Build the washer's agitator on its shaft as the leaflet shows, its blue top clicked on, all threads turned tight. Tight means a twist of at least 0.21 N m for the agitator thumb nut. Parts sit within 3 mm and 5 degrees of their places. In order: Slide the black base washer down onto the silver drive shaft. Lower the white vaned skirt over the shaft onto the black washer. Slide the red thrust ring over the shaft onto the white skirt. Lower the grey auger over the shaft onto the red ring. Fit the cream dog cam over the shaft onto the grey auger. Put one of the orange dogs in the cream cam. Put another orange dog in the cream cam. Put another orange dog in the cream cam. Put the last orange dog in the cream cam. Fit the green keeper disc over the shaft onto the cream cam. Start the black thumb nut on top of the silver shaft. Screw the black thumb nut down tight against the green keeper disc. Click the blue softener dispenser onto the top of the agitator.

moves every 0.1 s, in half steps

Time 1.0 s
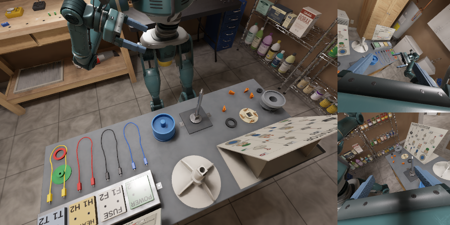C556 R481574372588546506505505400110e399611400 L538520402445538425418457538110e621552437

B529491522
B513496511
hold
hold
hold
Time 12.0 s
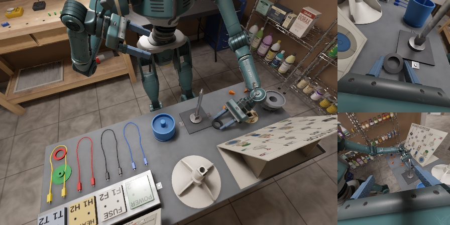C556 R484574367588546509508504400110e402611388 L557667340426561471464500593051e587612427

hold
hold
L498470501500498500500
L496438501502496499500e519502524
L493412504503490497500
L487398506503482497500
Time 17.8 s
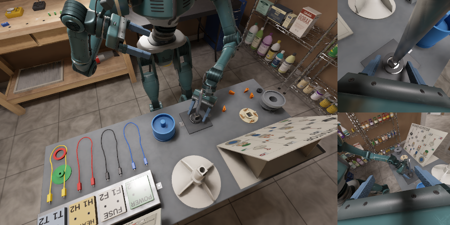C556 R484574367588546509508504400110e402611388 L530663348463572441416502555070e587621445

hold
hold
R524502473501508502496 L510478516
R550504445501516504490 L521458534
R569506424502520506500 L530444542
R575508416500524506494e548484441 L529440540499502502503
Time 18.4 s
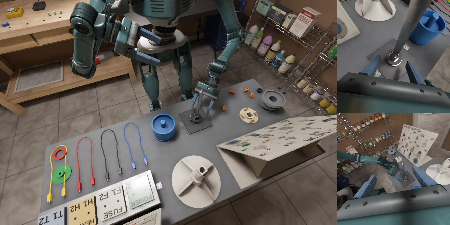C556 R492575358587548502499505400100e405608381 L534656353463572441416502555070e592619450

R576512407500526506500e560488445 L532422533497508505500
R574518406500528506494e560492455 L534408528495512505504
R567530401502530506500e557496464 L535396522493514506500
R560540399502530506497e553500473 L535392522493516506503
R550550400500530506500e547504483 L537392521493516506500
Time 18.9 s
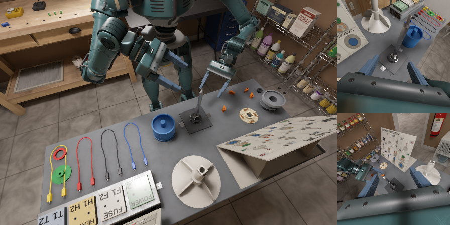C556 R512582330582554479472505404085e420606370 L544629361453567442423501564079e607608455

R540558402500530506500e541506491 L537392521494516508503
R528568405500528506500e535510499 L535394522494516508500
R520576406500528506495 L537392521494516508503
R513582410500528506500 L535394522494514508500
R509586411502528506500 L535394522491514506500
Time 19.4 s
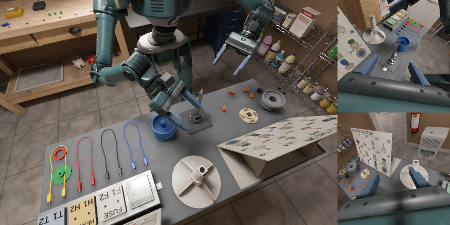C556 R518598308572558462452503413080e429608369 L553604366443561446431500572085e618592459

R506586414502526506500 L532402520493514506500
R504584416500526508496 L530412519495514505503
R504578422500524506500 L523430515495512505500
R504572431502522506500 L517448510495508505500
R502556446501518504500 L510472506
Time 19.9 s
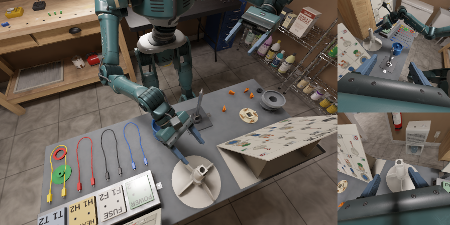C556 R520620286558562448433501426076e438609368 L560583371434556449439501579088e622584461

R502538462499512502500
R501522479
R500508492500502500500
hold
hold
hold
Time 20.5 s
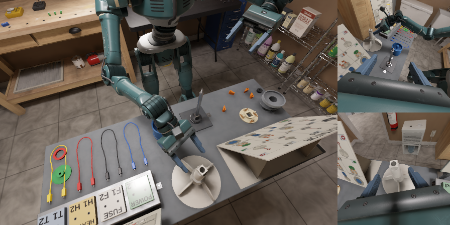C556 R520624282556562445430500429076e441609368 L560582371434556449439501579088e622584461

R509516487501504502500
R516534475501506502500
R522542473
R519542476
R520540480
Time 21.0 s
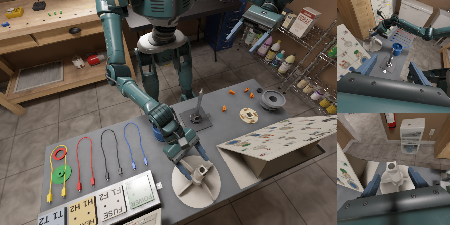C556 R523631277554563444428500430076e447607366 L560582371434556449439501579088e622584461

R518542483
R519538485
R515532486
R508520492
hold
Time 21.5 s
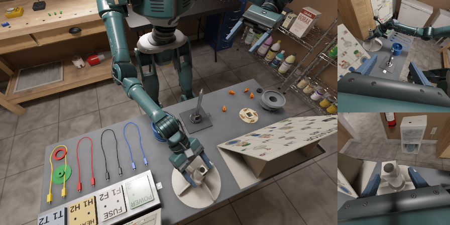C556 R527640273554563444428500431076e454605365 L560582371434556449439501579088e622584461

R500500500
R500500500500500500460
R500500500500500500460
R500500500500500500460
R500500500500500500467
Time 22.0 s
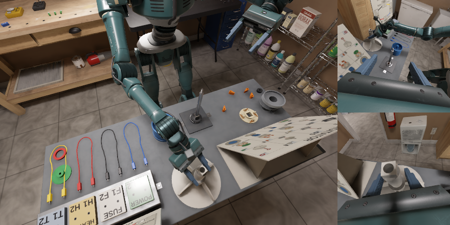C556 R527640273554562444428500431052e454605365 L560582371434556449439501579088e622584461

hold
hold
hold
hold
R500500500500500500493
R500500500500500500504
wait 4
R501472502500498500500
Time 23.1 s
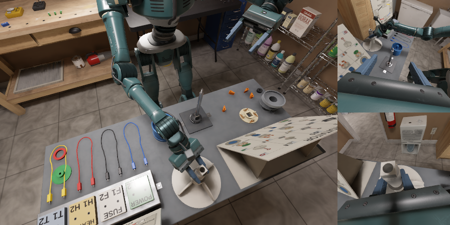C556 R527640273554562444428499431035e454605365 L560582371434556449439501579088e622584461

R503440503500494500500e492494494
R505404505499486498500e488484485
R504390514499476498500e482476478
R505382517498470499500
R505382519498468499500
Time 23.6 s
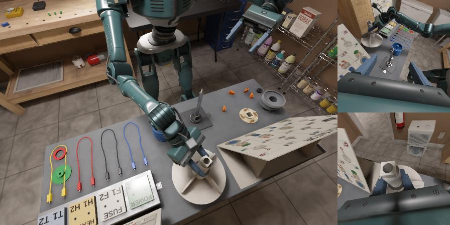C556 R528619276562563453439500421035e450600361 L560582371434556449439501579088e622584461

R507380519498468499500
R506382521499466498500
R508384529499464498500
R506390538498464499500
R507398550498464499500
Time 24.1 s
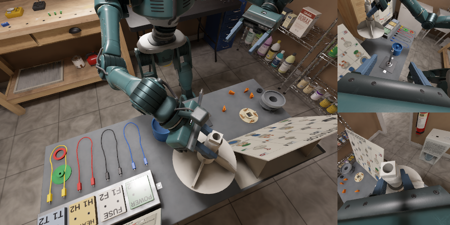C556 R529591283573563474466500406035e449586353 L560582370434556449439501579088e622584461

R507410564499462498500e507468488
R507428581499462498500
R508442593499462498500
R507462604500464500500
R507478612500464500500
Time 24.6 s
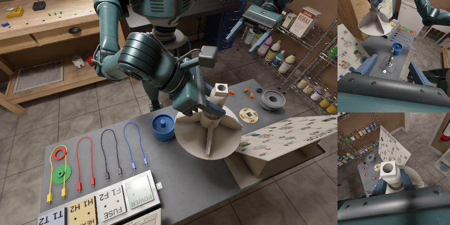C556 R531573304578563499499500400035e449583352 L560582371434556449439501579088e622584461

R509494618500466500500e498534515
R509500618499466498500e500538516
R507508618499466498500e503540518
R506514614502468499500
R505520604502470499500
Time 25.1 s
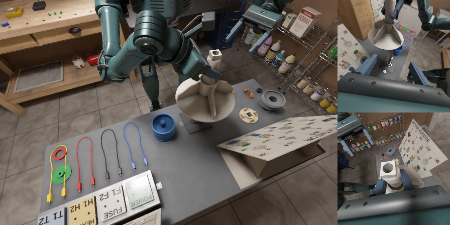C556 R533574334574563522529499404035e449592355 L560582371434556449439501579088e622584461

R505524590500474500500
R503524565500480500500
R504520547502486499500
R502512524502492499500
hold
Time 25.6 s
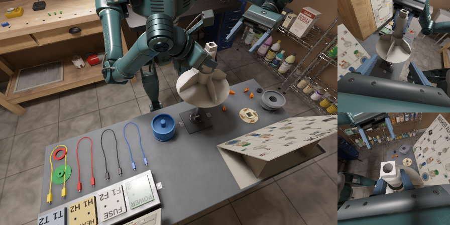C556 R534580350570563534544500410035e449597359 L560582371434556449439501579088e622584461

hold
hold
hold
R501516496
R502534493498498501500
R503548495
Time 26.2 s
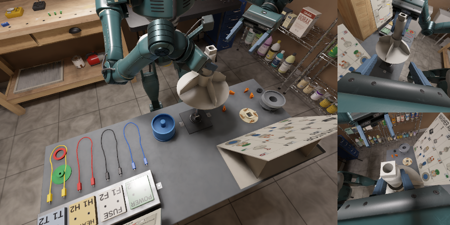C556 R535584350569563535545500411035e448599360 L560582371434556449439501579088e622584461

R501548498e493526520
R498542501
R498532501
R498526501
R500524500
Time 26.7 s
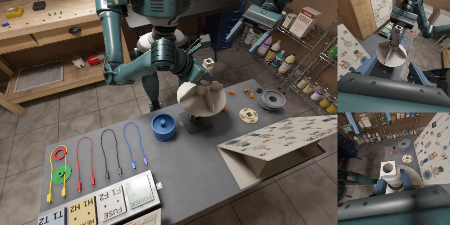C556 R535594349569564535545499411035e446604364 L560582371434556449439501579088e622584461

R500514500
hold
hold
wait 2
R500530500
R500564500
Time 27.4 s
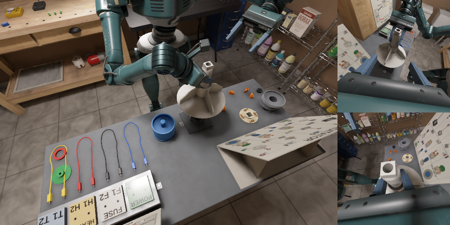C556 R535597349569564535545499411035e445605365 L560582371434556449439501579088e622584461

R500590500
R500594500e485536535
R500590500e490534534
R501580502
R500560500
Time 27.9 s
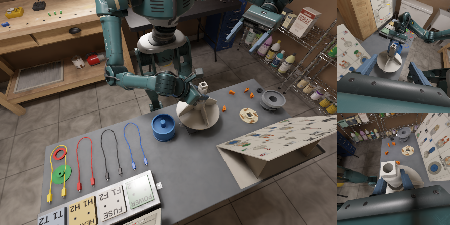C556 R535622349569563535545499411035e441614373 L560582371434556449439501579088e622584461

R500546500
R500536500
R501532502
R501532502
R500530500
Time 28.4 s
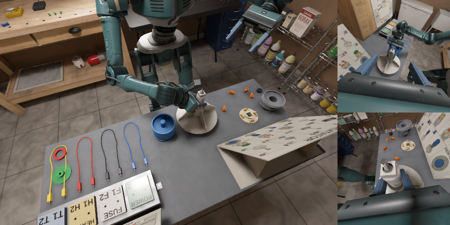C556 R535632349569563535545499411035e440616376 L560582371434556449439501579088e622584461

R501518502
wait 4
R500498500
hold
hold
hold
R500500500500500500521
hold
hold
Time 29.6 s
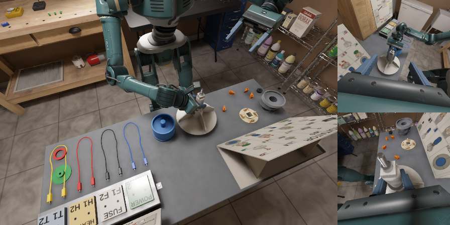C556 R535634349569563535545499411035e440617377 L560582371434556449439501579088e622584461

hold
hold
hold
hold
hold
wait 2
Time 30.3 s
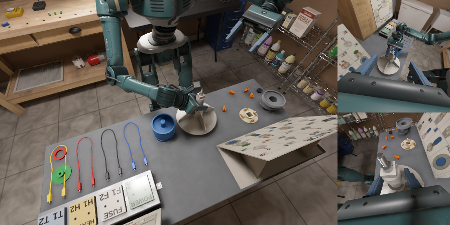C556 R535634349569563535545499411056e440617377 L560582371434556449439501579088e622584461

R481484491
R459468480
R445456473
R441458472500504500500
R430480471501512502500
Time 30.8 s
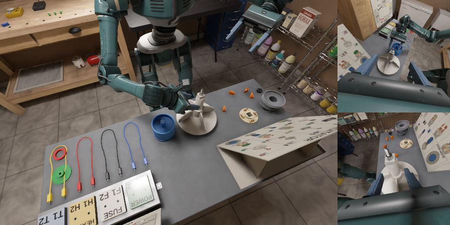C556 R523626344570564533543499410056e433614374 L560582371434555449439501579088e622584461

R416506471502524501504e431506529
R406530474502532499500e418516551
R400542475500538500504e413514563
R398546474501540502500e414508567
R398544474501540502500e421500569
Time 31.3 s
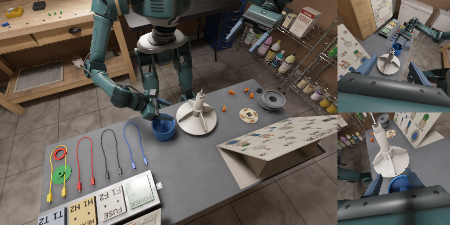C556 R498634337576564511513500401064e412616387 L560582371434555449439501579088e622584461

R396542474501540502500e427496569
R396536474501540502504e435490567
R391532473501540502500e441488566
R391528473501540502500e449486563
R387526474501540502500e456486561
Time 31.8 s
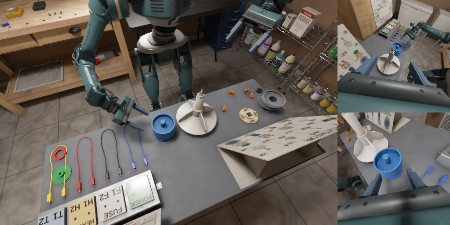C556 R473642330575564486481501402068e396614404 L560582371434555449439501579088e622584461

R387522474501540502503e464486559
R386522475502540501500e471488555
R386520475502540501500e480490549
R384520475501540502500
R384518475501540502503
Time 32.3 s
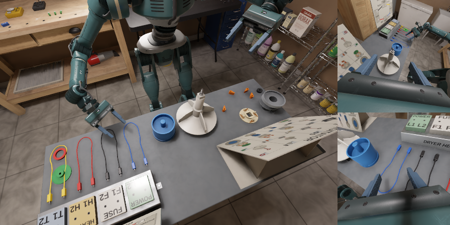C556 R443647323565565461448501415071e389611418 L560582371434555449439501579088e622584461

R386518475501540502500
R386518475501540502500
R384520475501542502500
R384520477501542502503e504504515
R384518477501540502500e505504509
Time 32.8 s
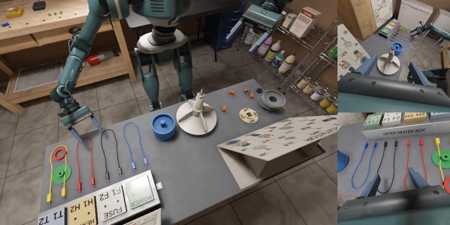C556 R410652316544566439418501442077e388610425 L560582371434556449439501579088e622584461

R382518478501540502500e502502501
R380518478501540502500e500500494
R385518479501540502500e501500487
R393516481501538502500e500500484
R407514484501532502503e499500482
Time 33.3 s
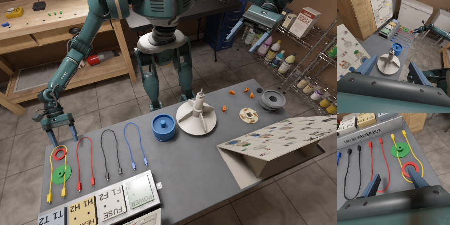C556 R383656311522567429404501471077e388610423 L560582371434556449439501579088e622584461

R428512486501526502500e499500482
R450508491501518502500e498500486
R474504495e500500492
R491500498
hold
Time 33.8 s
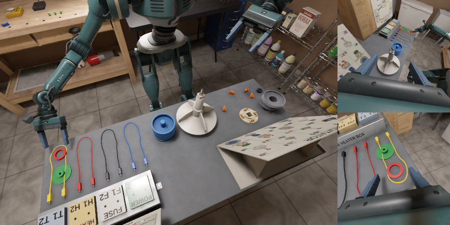C556 R371658309512567427401500484080e388610420 L560582371434556449439501579088e622584461

hold
hold
R502510485502502499500
R503518472
R503524466
R503526474
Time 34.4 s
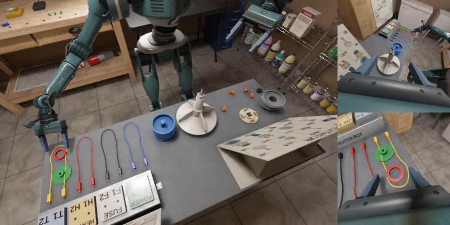C556 R371661304512568427401500485080e389610415 L560582371434556449439501579088e622584461

R503524481
R502522485
R502514491
hold
hold
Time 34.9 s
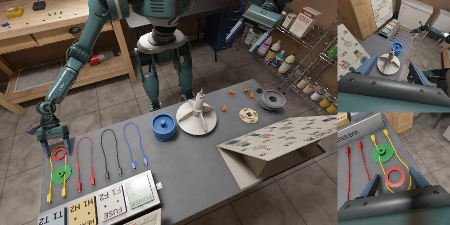C556 R372665301511568427401500485080e391611410 L560582371434556449439501579088e622584461

R502500501500500500468
hold
R500500500
hold
hold
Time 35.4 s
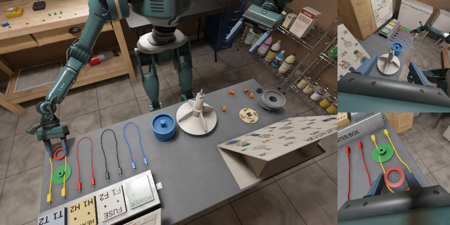C556 R372665301511568427401500485055e391611410 L560582371434556449439501579088e622584461

hold
hold
R500500500500500500492
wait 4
R509474502500498500500
R524450506500494500500
R554442515501488502500
R582450521500484500500e492498541
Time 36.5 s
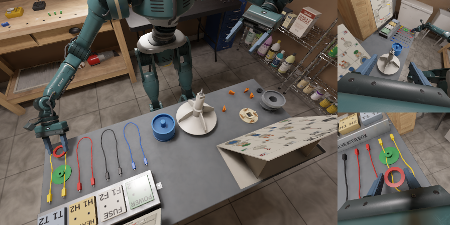C556 R378658303514568428402500480054e388610415 L560582371434556449439501579088e622584461

R600454525500482500500e500504539
R607456527500480500500
R607460527500480500500
R606460525499478498500
R606460525501478498500
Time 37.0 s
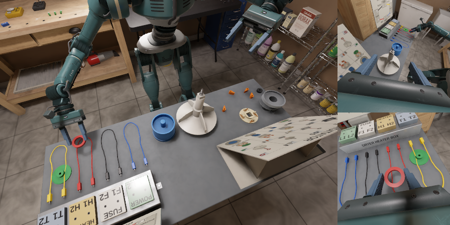C556 R405646310526568431407500464054e388610423 L560582371434556449439501579088e622584461

R607460527502478499500
R605460528500480500500
R605458528499480498500
R607458527499480498500
R607458527500480500500
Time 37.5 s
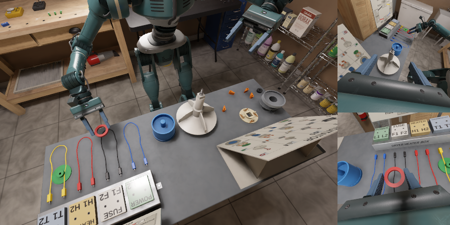C556 R432636317539568438415500447054e388610423 L560582371434556449439501579088e622584461

R604460526500480500500
R604458526500478500500
R607458527499478498500e518512458
R607458529501480498500
R605460528501480498500
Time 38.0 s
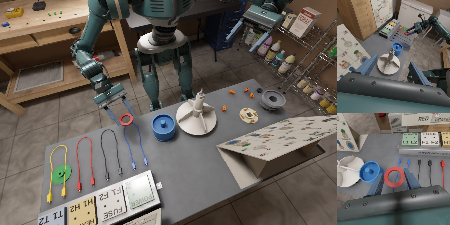C556 R460625325549568446426500433054e392613413 L560582371434556449439501579088e622584461

R607458527500478500500
R605458530500478500500
R605458530500480500500
R607458529499480498500e565518433
R607458529501480498500e576516434
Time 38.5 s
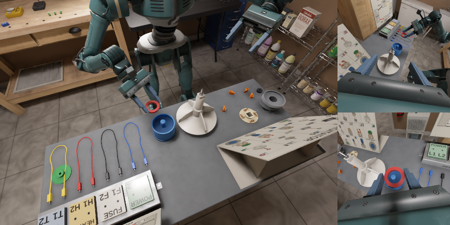C556 R487615333558568456439500421054e403616396 L560582371434556449439501579088e622584461

R605458530501480498500e582510435
R605458530500478500500e586504435
R603460530500478500500
R605460530500480500500
R605464530499480498500
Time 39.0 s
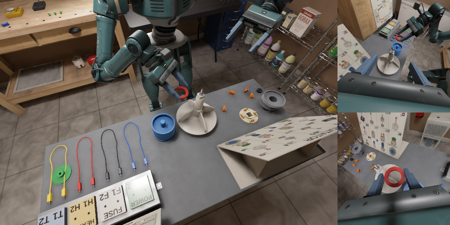C556 R514604341565568467455500411054e426616379 L560582371434556449439501579088e622584461

R603470530501478498500
R584494527502478499500
R557520520500482500500e536506503
R527542509499488498500
R509552504
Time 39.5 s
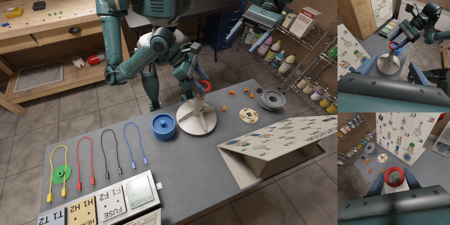C556 R533605346570568479470501404054e440616376 L560582371434556449439501579088e622584461

R500550500500498500500
R498542501
R498526501
hold
hold
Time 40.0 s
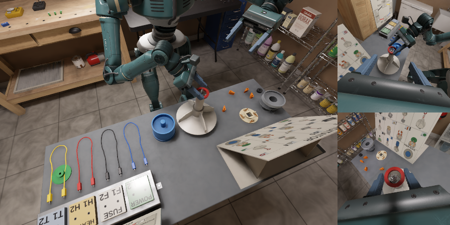C556 R533614346570568479471501404054e436618379 L560582371434556449439501579088e622584461

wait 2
R501506504
R500514508
R500522506
R501526502
R500530500
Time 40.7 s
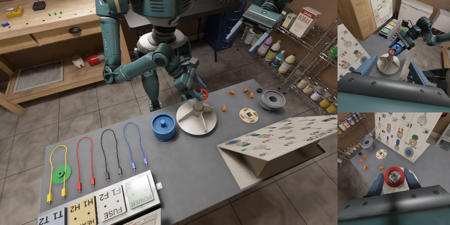C556 R533617347570568479471501404054e435620382 L560582371434556449439501579088e622584461

R500526500
R498516501
hold
hold
hold
hold
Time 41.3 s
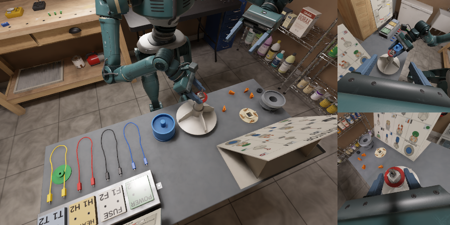C556 R533621347570568479471501404054e433621383 L560582371434556449439501579088e622584461

R502528499
R502556499
R500568500
R498558501e489514528
R500548500
